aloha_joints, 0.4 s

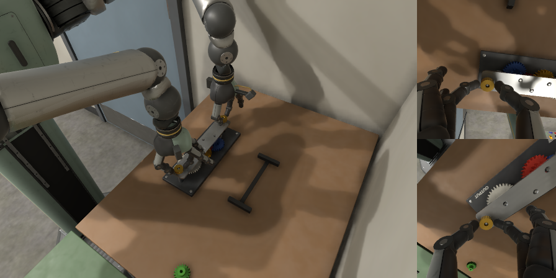R joints 102 -16 -108 78 -71 15 129, 454 160 930, 1 0 -100, 56 83 1, 25, tips 0 -23 145, 23 78 145, 0 20 147, -23 89 140. L joints 119 65 -131 112 -73 5 -134, 457 394 930, 0 1 -100, 4 -100 -1, 26, tips 0 24 145, 23 -78 145, 0 -19 146, -23 -79 145. Torso joints 747. Base. Camera 783 -139 1527, -39 53 -75, 83 55 -5
[2.072, 1.127, -2.287, 1.955, -1.266, 0.087, -2.337, 0.20, 0.000, 0.024, 0.145, 0.023, -0.078, 0.145, 0.000, -0.019, 0.146, -0.023, -0.079, 0.145, 1.779, -0.271, -1.893, 1.360, -1.233, 0.264, 2.245, 0.20, 0.000, -0.023, 0.145, 0.023, 0.078, 0.145, 0.000, 0.020, 0.147, -0.023, 0.089, 0.140, 0.747, 0.000, 0.000, 0.000]

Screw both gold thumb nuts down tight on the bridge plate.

[2.022, 1.138, -2.223, 1.949, -1.297, 0.076, -1.438, 0.24, 0.000, 0.026, 0.145, 0.023, -0.092, 0.137, 0.000, -0.023, 0.146, -0.023, -0.094, 0.136, 1.894, -0.310, -2.031, 1.406, -1.059, 0.380, 1.464, 0.24, 0.000, -0.025, 0.145, 0.023, 0.095, 0.135, 0.000, 0.024, 0.146, -0.023, 0.098, 0.133, 0.748, 0.000, 0.000, 0.000]
